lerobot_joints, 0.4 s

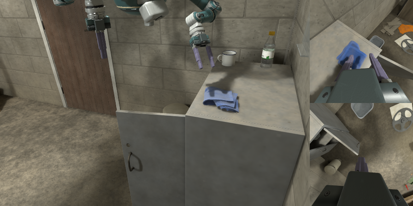R joints 86 56 -82 88 88 -94 32, 375 -289 1186, 0 0 -100, 0 -100 0, 0. L joints 37 42 -63 113 16 -70 66, 416 146 1073, 64 -6 -76, -3 -100 6, 50. Torso joints 784. Camera 1237 -397 1435, -82 29 -49, 36 93 -7
{"right_j1.pos": 86.3, "right_j2.pos": 56.2, "right_j3.pos": -82.4, "right_j4.pos": 88.3, "right_j5.pos": 87.9, "right_j6.pos": -94.5, "right_j7.pos": 31.7, "right_grip.pos": 0, "left_j1.pos": 36.5, "left_j2.pos": 42.4, "left_j3.pos": -63.5, "left_j4.pos": 113.1, "left_j5.pos": 16.4, "left_j6.pos": -70.1, "left_j7.pos": 66.1, "left_grip.pos": 62, "t1.pos": 784.4}

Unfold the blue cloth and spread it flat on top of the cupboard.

{"right_j1.pos": 86.3, "right_j2.pos": 56.2, "right_j3.pos": -82.4, "right_j4.pos": 88.2, "right_j5.pos": 87.9, "right_j6.pos": -94.5, "right_j7.pos": 31.7, "right_grip.pos": 0, "left_j1.pos": 54.3, "left_j2.pos": 46.1, "left_j3.pos": -74.9, "left_j4.pos": 109.3, "left_j5.pos": 25.0, "left_j6.pos": -70.3, "left_j7.pos": 72.0, "left_grip.pos": 62, "t1.pos": 784.2}
